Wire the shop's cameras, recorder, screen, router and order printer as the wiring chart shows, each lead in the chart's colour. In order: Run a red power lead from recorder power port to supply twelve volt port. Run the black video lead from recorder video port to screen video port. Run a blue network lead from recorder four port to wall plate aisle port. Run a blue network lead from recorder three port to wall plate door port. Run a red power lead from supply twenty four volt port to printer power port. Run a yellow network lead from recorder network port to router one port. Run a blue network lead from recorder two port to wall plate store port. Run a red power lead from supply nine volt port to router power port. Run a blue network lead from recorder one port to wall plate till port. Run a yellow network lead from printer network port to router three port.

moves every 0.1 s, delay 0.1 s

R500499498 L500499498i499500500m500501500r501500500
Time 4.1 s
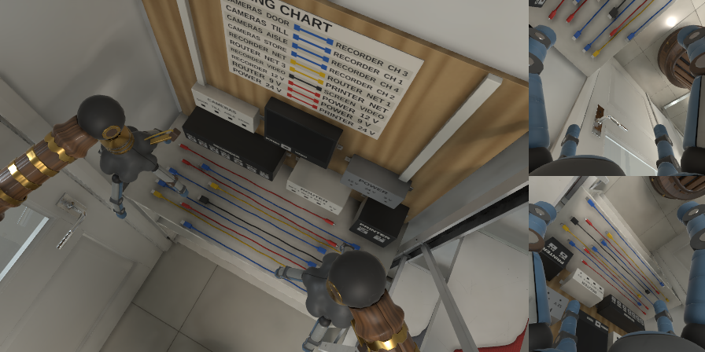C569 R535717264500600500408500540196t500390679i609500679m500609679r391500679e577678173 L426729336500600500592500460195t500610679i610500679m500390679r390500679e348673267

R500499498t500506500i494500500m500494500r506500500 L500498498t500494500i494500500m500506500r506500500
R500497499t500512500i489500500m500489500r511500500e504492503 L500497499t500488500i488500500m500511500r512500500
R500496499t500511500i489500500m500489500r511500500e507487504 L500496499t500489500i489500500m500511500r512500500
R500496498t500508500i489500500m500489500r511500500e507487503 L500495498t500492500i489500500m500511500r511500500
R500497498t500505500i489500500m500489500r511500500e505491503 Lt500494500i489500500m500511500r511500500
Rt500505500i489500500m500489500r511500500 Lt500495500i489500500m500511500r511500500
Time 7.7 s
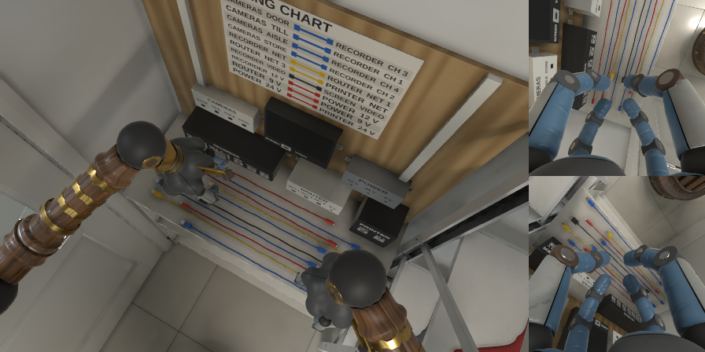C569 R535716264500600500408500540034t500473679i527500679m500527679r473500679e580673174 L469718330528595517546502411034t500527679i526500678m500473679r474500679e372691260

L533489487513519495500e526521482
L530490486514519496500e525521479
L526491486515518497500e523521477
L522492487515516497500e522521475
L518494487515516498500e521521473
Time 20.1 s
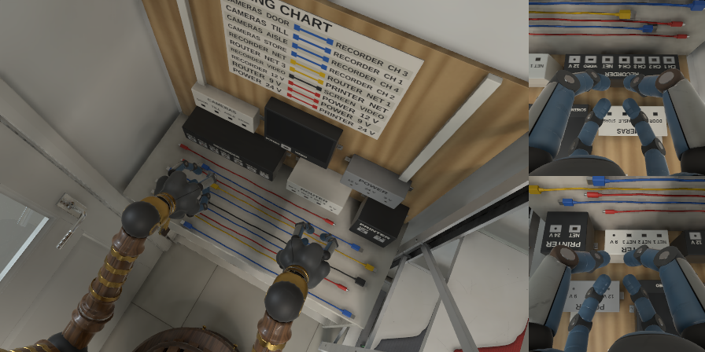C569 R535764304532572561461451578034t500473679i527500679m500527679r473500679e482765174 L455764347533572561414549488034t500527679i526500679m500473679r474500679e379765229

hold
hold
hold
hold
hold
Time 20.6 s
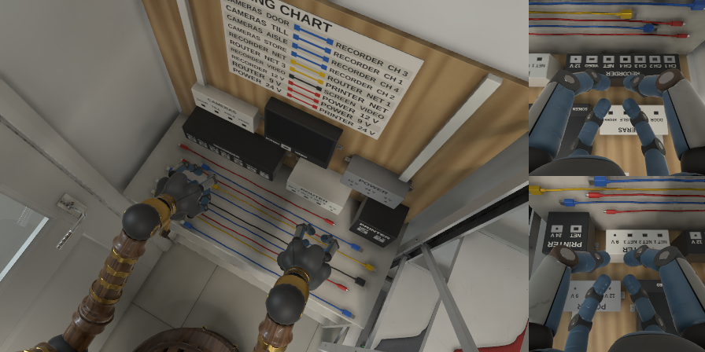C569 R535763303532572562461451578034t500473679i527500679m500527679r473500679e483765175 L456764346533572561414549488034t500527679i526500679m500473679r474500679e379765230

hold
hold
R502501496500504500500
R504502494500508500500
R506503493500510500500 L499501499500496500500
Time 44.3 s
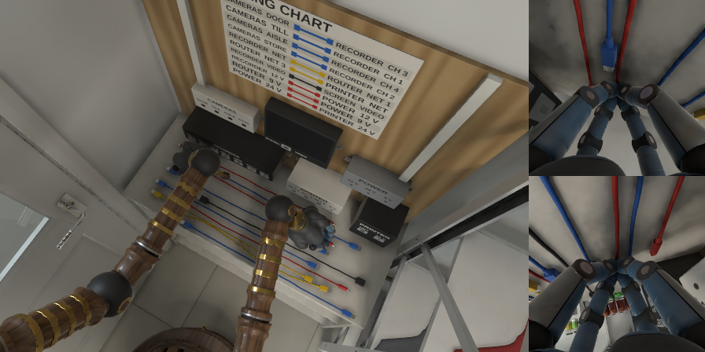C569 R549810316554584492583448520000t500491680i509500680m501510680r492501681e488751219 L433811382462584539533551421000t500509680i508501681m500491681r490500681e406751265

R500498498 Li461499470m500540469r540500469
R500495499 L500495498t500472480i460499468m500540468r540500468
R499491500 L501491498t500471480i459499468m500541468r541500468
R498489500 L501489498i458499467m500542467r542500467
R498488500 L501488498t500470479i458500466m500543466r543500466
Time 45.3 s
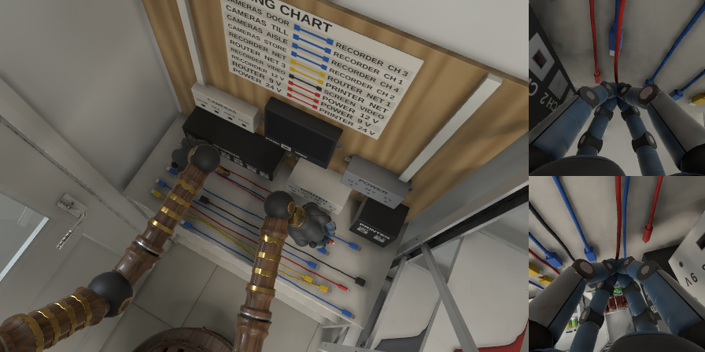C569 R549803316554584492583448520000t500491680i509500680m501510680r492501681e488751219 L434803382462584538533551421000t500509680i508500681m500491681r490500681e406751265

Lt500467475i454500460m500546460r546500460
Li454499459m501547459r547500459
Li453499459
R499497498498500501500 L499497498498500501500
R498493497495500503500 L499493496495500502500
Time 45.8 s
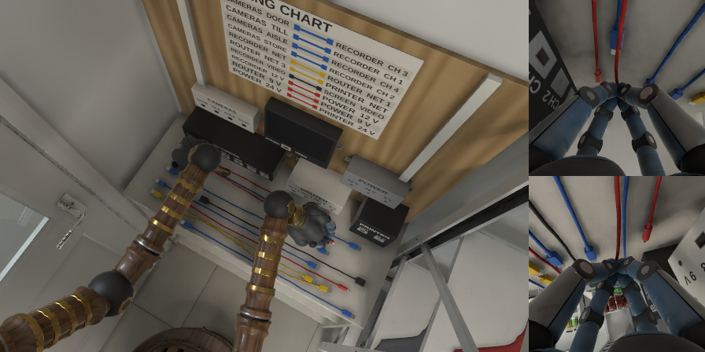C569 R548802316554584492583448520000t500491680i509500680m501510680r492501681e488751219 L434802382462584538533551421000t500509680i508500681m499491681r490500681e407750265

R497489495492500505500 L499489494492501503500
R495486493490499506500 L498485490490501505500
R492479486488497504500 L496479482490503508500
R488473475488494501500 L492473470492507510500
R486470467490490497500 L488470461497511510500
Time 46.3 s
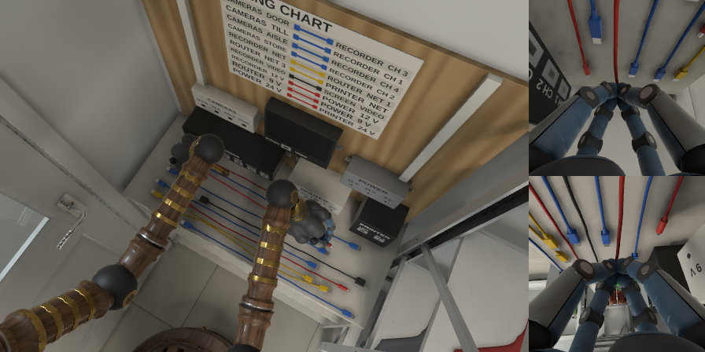C569 R545794311548585479585459532000t500491680i509500680m501510680r492501681e489747224 L433794375455585526525541412000t500509680i508500681m499491681r490500681e409748269

R485471461493488494500 L487471456501514509500
R485473459495488492500 L486473454504514509500
R486474460495487491500 L486473455506514509500
R487474464496486491500 L489475458506515508500
R487475467497486491500 L493478460505515507500
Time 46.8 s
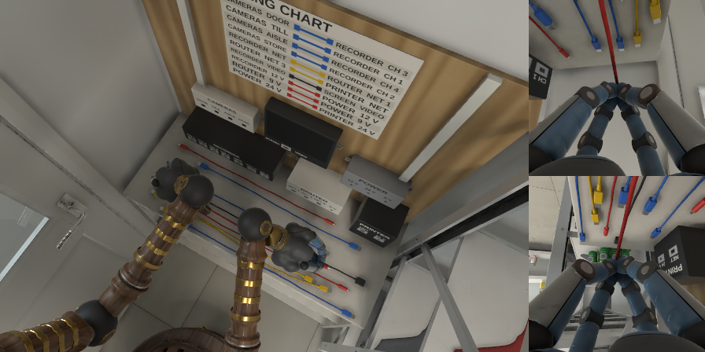C569 R538778291563576485569454556000t500491680i509500680m501510680r492501681e485758205 L425778352452576544494547412000t500509680i508500681m499491681r490500681e397759249

R489477473498486492500 L499482464505516506500
R491479479499485494500 L505486469504517505500
R492481486499483496500 L511491474503517503500
R493483493499482498500 L517495479501517502500
R495484497500483499500 L521498482500517501500
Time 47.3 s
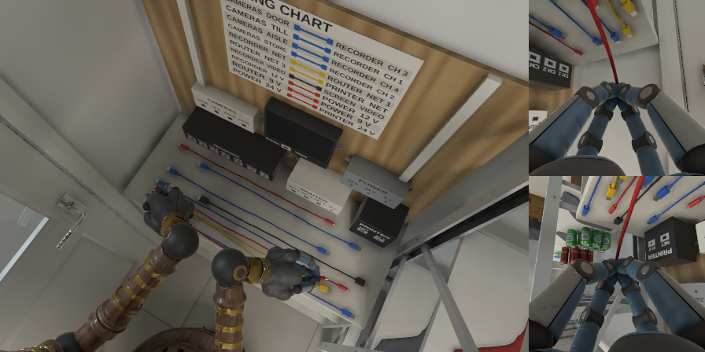C569 R533766280572569505544449574000t500491680i509500680m501510680r492501681e481764185 L428770336464569563463552423000t500509680i508500681m499491681r490500681e383765230

R496485500500483499500 L524499485500518500500
R496486501500482500500 L524500486500518500500
R497485501500482500500 L524500486500518500500
R499485504500482500500 L525499489500518499500
R501486509500482500500 L528499495499518499500
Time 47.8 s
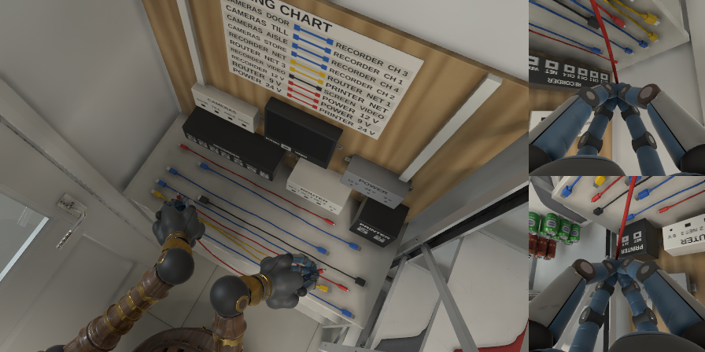C569 R531758282566570529516449585000t500491680i509500680m501510680r492501681e479765174 L443770328487569571439551439000t500509680i508500681m499491681r490500681e376765223

R503487511500483501500 L529501497498518500500
R503488509499483502500 L528502495497518500500
R503490508498483503500 L525503492496517500500
R505492509497483504500 L523503490495517500500
R509493515496483505500 L525505494493517500500
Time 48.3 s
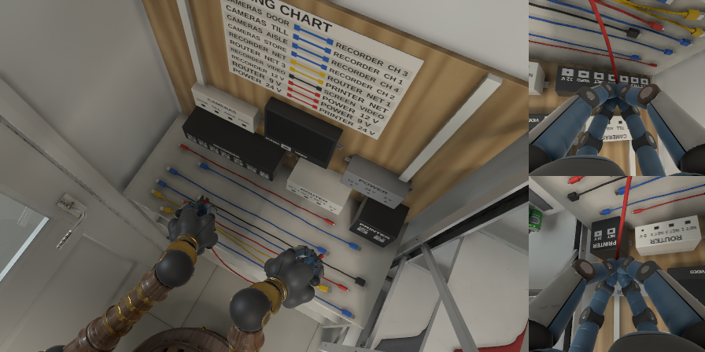C569 R532752288550573546490452587000t500491680i509500680m501510680r492501681e481765174 L459772326510573568422548460000t500509680i508500681m499491681r490500681e376765222

R514495523494484506500 L528507502491516501500
R518497530493485506500 L532509510490515503500
R521499534492485506500 L533511515490514504500
R522500534492486505500 L532512518491513503500
R521499533494489504500 L529513520493511503500
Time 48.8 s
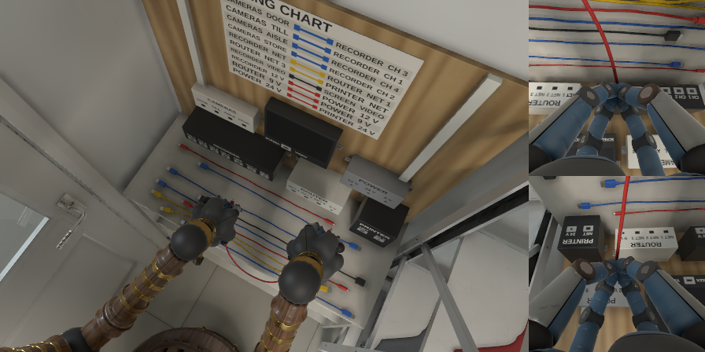C569 R541752304528584547468462587000t500491680i509500680m501510680r492501681e490761194 L477777329523584549410538477000t500509680i508500681m499491681r490500681e386764233

R518500532496492503500 L525515522495508502500
R516502530498496501500 L520517523497505501500
R515503527499498500500 L516519525
R514503526 L514519526
R512503524 L512518524500500499500
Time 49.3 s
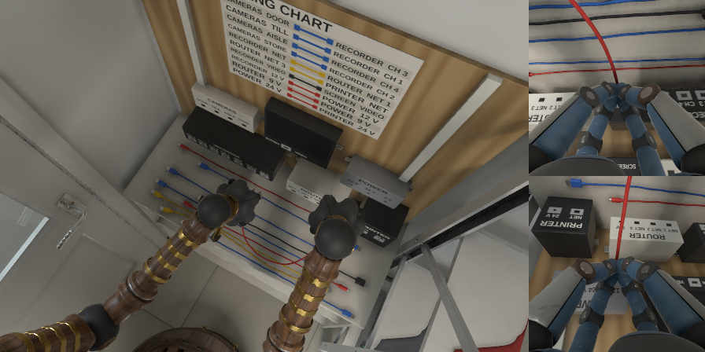C569 R551753322519588544459466585000t500491680i509500680m501510680r492501681e500753212 L490788342525588541407533484000t500509680i508500681m499491681r490500681e398760246

R509503519 L510515520
R506502512 L506509514
R502500504
R499499500
L498499499
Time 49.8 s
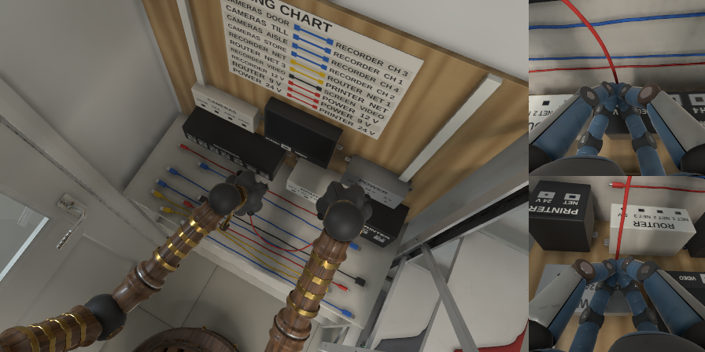C569 R555755329519587544459466585000t500491680i509500680m501510680r492501681e503749218 L494794350525588540407534484000t500509680i508500681m499491681r490500681e402757252

hold
hold
hold
L499499500
R498499499
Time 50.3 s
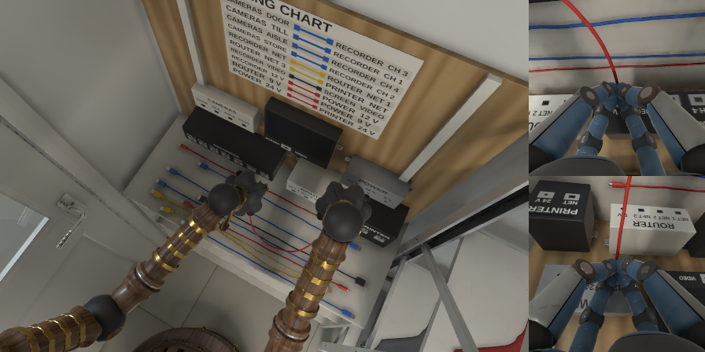C569 R555755330520587545460466585000t500491680i509500680m501510680r492501681e502749218 L494794350525588541407534484000t500509680i508500681m499491681r490500681e402757252

L499499500
hold
hold
hold
hold
hold
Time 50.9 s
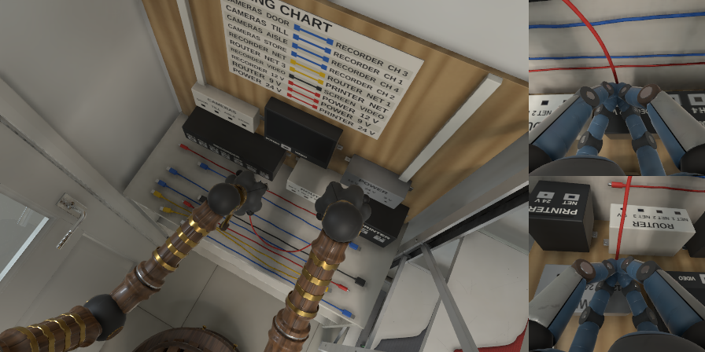C569 R554755330520587545460466585000t500491680i509500680m501510680r492501681e502749218 L494794351525588541407534484000t500509680i508500681m499491681r490500681e402757252

hold
L501499503
L503500507
L504499508501499500500
L503499506
L502499504500500500500
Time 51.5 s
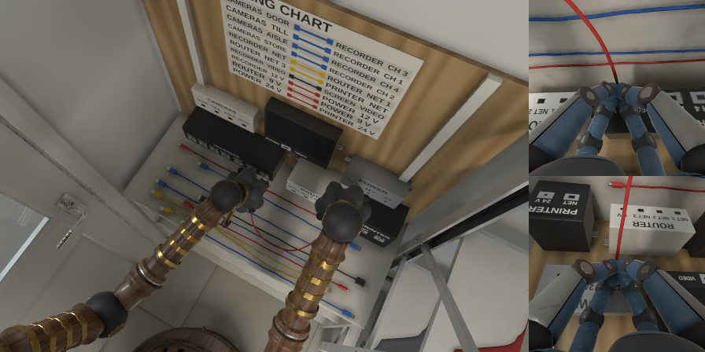C569 R554755330520587545460466585000t500491680i509500680m501510680r492501681e502749218 L495794353525588541407534484000t500509680i508500681m499491681r490500681e404756254

L501498503
L501499502
L501499502
L501499503
L500499503
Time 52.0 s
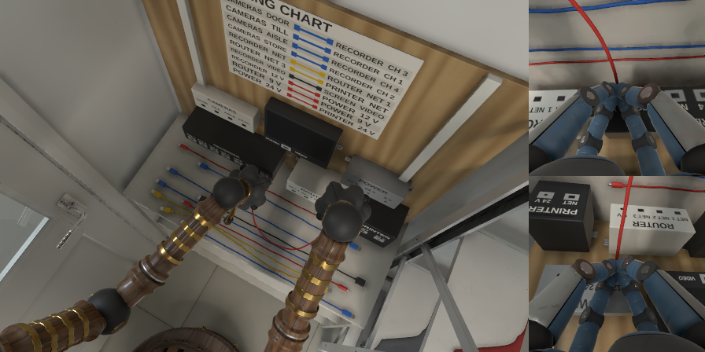C569 R554755329520587545460466585000t500491680i509500680m501510680r492501681e502749218 L496794355525588541407534484000t500509680i508501681m499491681r490500681e405755256

hold
hold
hold
L500498502
hold
L501499503i453499459
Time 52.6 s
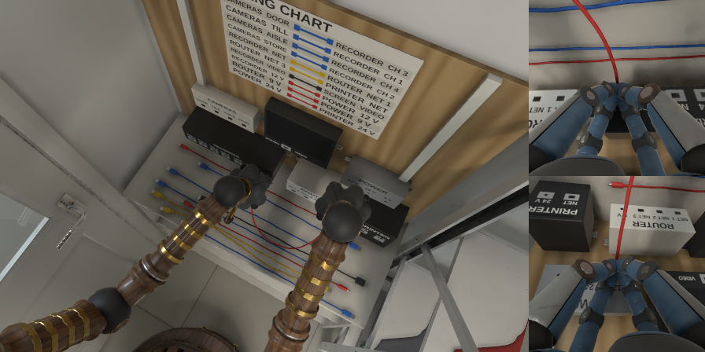C569 R554755329520587545460466585000t500491680i509500680m501510680r492501681e502749218 L496794356525588541407534484000t500509680i508501681m499491681r490500681e405755256

L502499505
hold
hold
hold
L502498505
L503498506
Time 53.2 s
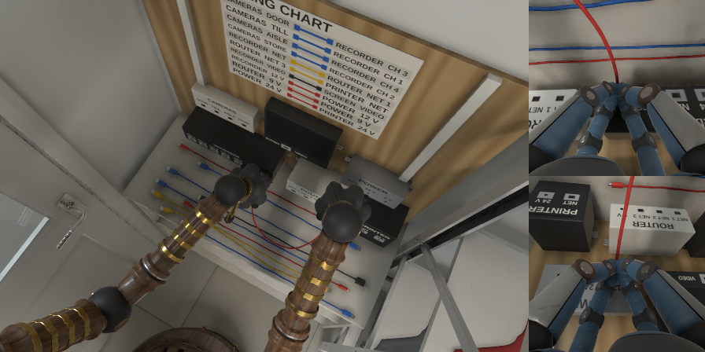C569 R554755329520587545460466585000t500491680i509500680m501510680r492501681e502749218 L497794356524588540407533484000t500509680i508501681m500491681r490500681e406754257

L503498507
L503498509
L504498509
L504498508t500466474
hold
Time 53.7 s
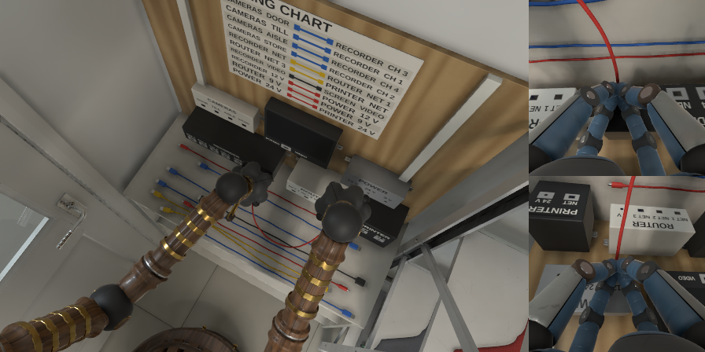C569 R554755329520587545460466585000t500491680i509500680m501510680r492501681e502749218 L497794357524589540407533483000t500509680i508502681m500492681r490501681e407753258

hold
hold
hold
L501499503
L499499500i454498460m500546460
L499499499t500476482i466498472m500534472r535499472
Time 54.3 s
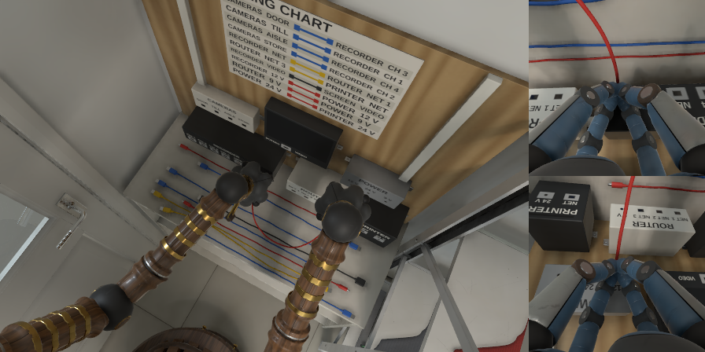C569 R554755330520587545460466585000t500491680i509500680m501510680r492501681e502749218 L497794357524588540407533483000t500509680i508501681m500492681r490501681e407753258

Lt500499495i493499491m500508490r510499489
Lt500511499i514499500m500489498r490499498
Lt500513500i514498499m500488499r488500499
R499498499 Lt500511501
Lt500504500i505499500
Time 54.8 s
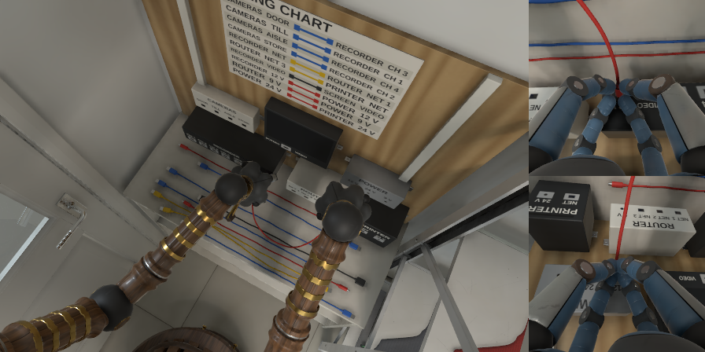C569 R554755330520587545460466585000t500491680i509500680m501510680r492501681e502749218 L497794358525588541407534484019t500520679i519500679m500482678r482500678e406754257

Lr497499501
L498498498t500502500i503500500m500496500r495499501
L495494492500499500500r494499501
L491489484501498499500
L486483475503498498500r499500500
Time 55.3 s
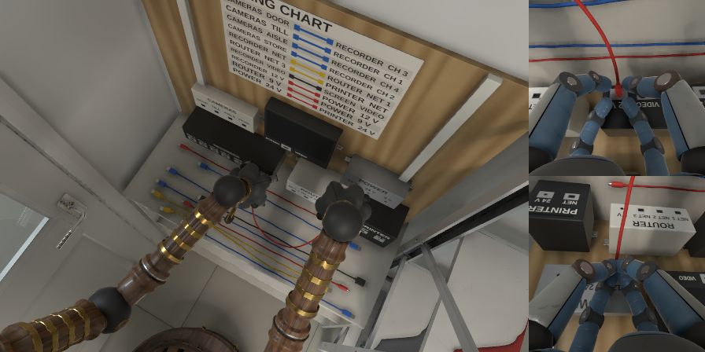C569 R554755330520587545460466585000t500491680i509500680m501510680r492501681e502749218 L496792355525587542408534483028t500524678i524500678m500476678r475500679e405755256

L482480468505498497500r501500500
L480479463508498496500
L478479462510498495500
L480480464510499495500
L483483468508499496500
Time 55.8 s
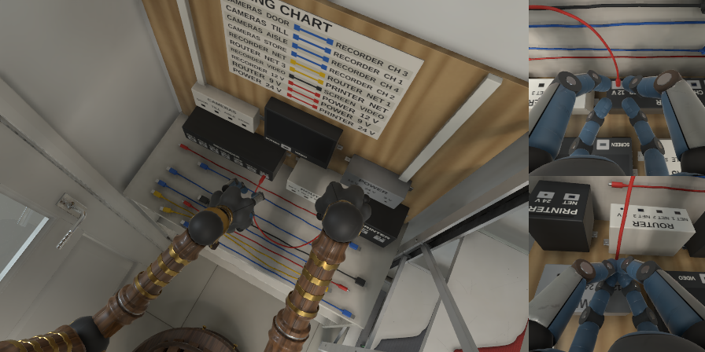C569 R554755329520587545460466585000t500491680i509500680m501510680r492501681e502749218 L486781337530579554411544485029t500524678i525500679m500476678r475500679e392762239

L486487475507499497500
L490491482505499497500
L495495490
L498498497501500500500
hold
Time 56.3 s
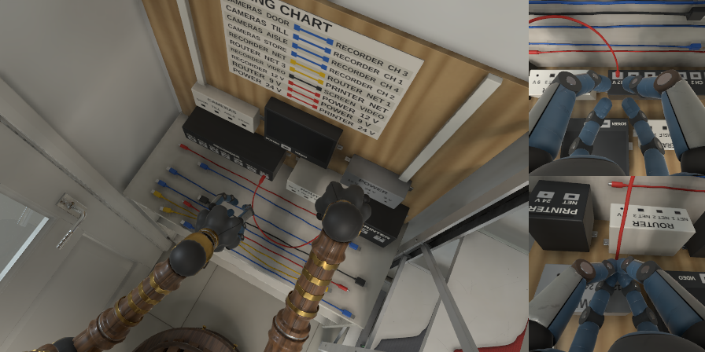C569 R554755330520587545460466585000t500491680i509500680m501510680r492501681e503749218 L481775327533572561414549488029t500524678i525500679m500476678r475500679e381765227

hold
hold
hold
L499499498
L499499498
hold
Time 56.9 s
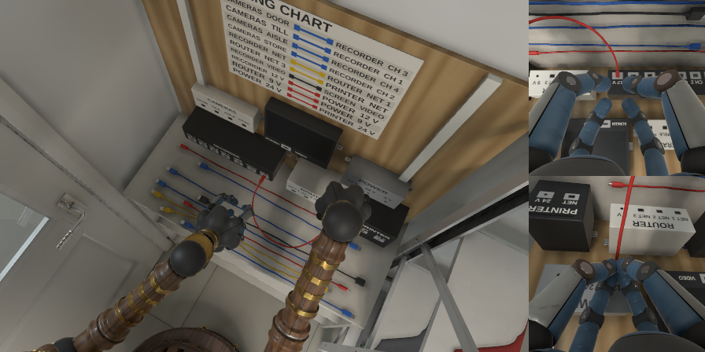C569 R554755330520587545460466585000t500491680i509500680m501510680r492501681e502749218 L481775327532572561413549489029t500524678i525500679m500476678r475500679e381765227

L499499499
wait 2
R502499504500501501500
R504499508499502501500
R504499508
R503499507
R502498504
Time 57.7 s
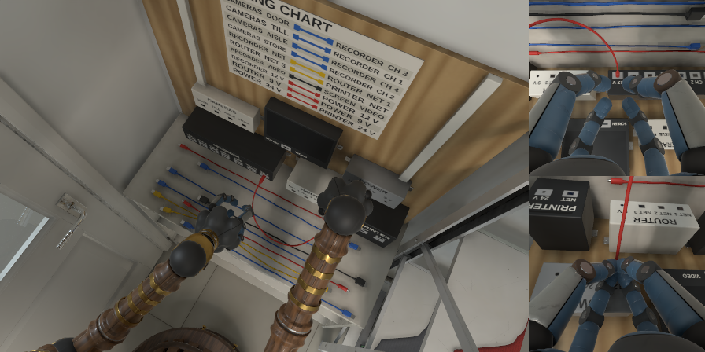C569 R556755333520588543461466586000t500491680i509500680m501510680r492501681e504747221 L481775327532572561413549488029t500524678i525500679m500476678r475500679e381765227

R501499502
R501499501
R501499502
R501499502
R501499502
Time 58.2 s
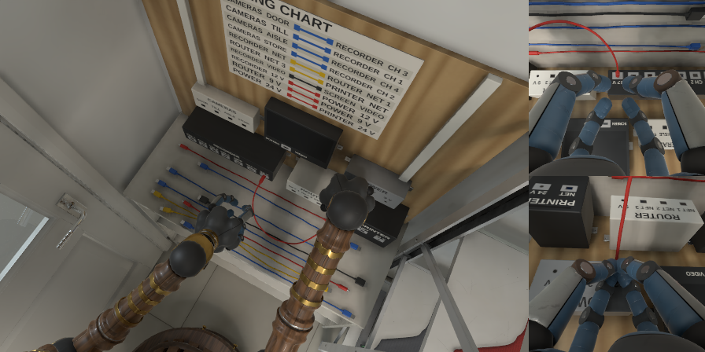C569 R557755335520588543461466586000t500491680i509499680m501510680r492501681e505746223 L481775327532572561413549489029t500524678i525500679m500476678r475500679e381765227

hold
R501499502
hold
hold
hold
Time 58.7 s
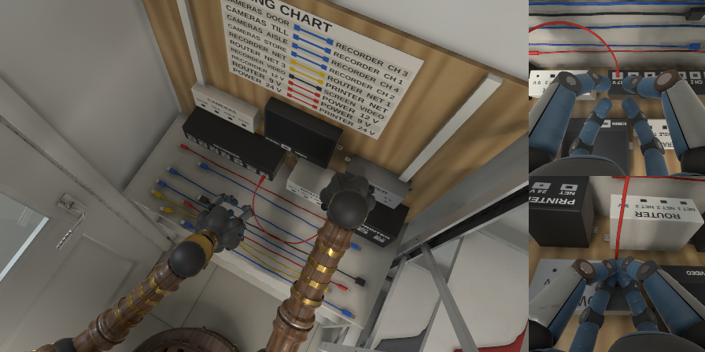C569 R557755335519588543461467586000t500491680i509499680m501510680r492500681e505745223 L481775327532572561413549489029t500524678i525500679m500476678r475500679e381765227

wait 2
R501500502
R501500503
R502499504
R502499505
hold
R501500503501500500500
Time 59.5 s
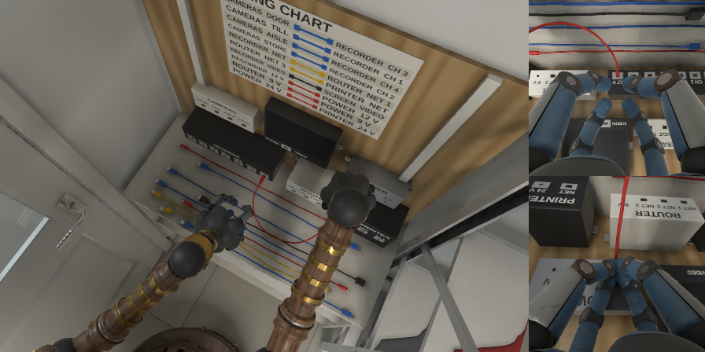C569 R558755336519588543462467586000t500491680i509499680m501509680r492500681e505745224 L481775327532572561413549489029t500524678i525500679m500476678r475500679e381765227

hold
hold
R502500505
R503500506
R503500507
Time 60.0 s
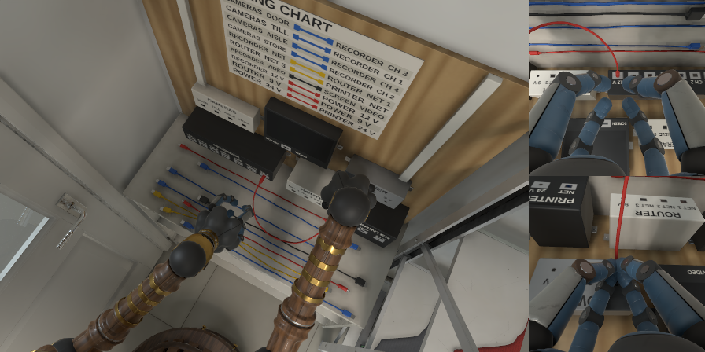C569 R558755336519588543462467586000t500491680i509499680m501509680r492500681e505744224 L481775327532572561413549489029t500524678i525500679m500476678r475500679e381765227

R503500506
R503500506
R503500507
hold
R503499507
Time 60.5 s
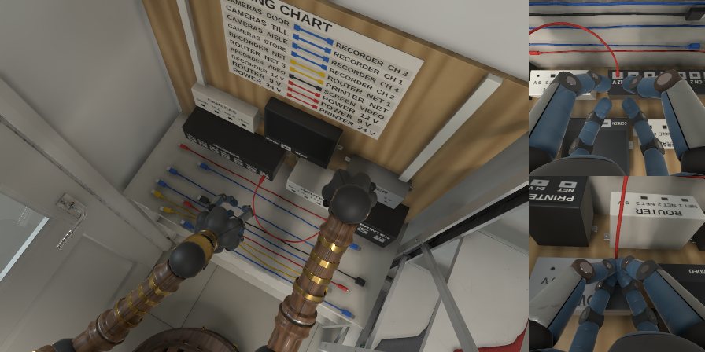C569 R558755337519589542462467586000t500490680i510499681m501509680r492500681e506743226 L481775326533572561413549489029t500524678i525500679m500476678r475500679e381765227

hold
hold
R501500503
R499500500i454502460m499455461r548500459
R499499500t500524483i465501472m499466473r536500472
Rt500504493i491501489m499491490r506500492
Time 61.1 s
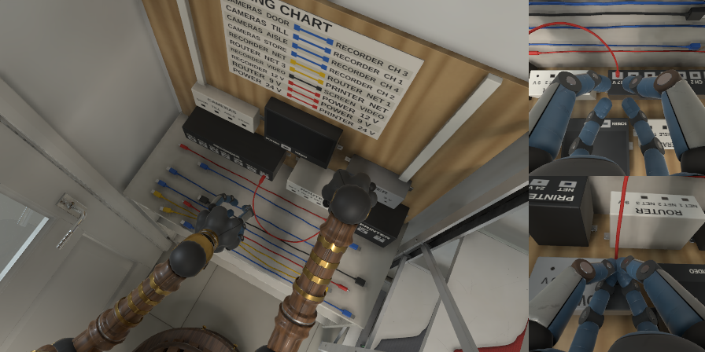C569 R558755337519588543462467586000t500490680i509499680m501509680r492500681e506744225 L481775327532572561413549488029t500524678i525500679m500476678r475500679e381765227

Rt500489499i510501498m499510498r489500497
R499499500t500489500i513502499m499512499r487500498
Ri513502501
Ri507501502r491501502
Ri501500501r491501503
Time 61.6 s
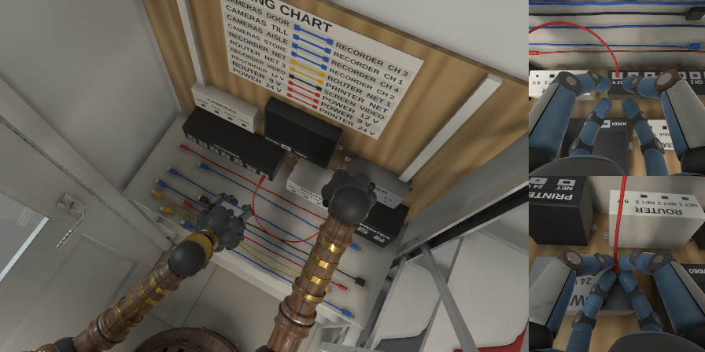C569 R558755337519588543462466586021t500479679i521500678m500519678r485499676e505744225 L481775327532572561413549488029t500524678i525500679m500476678r475500679e381765227

R500498499t500497500i501500501m500503501r489502503
R496494492500501500500t500492500i507500500m500508501r482502503
R492489484501502500500t500491500i508500500m500509501r480503503e492505495
R488488475504503498500m500507500
R485489467508503496500r499500500 Lt500503500i503500500m500496500r497500500
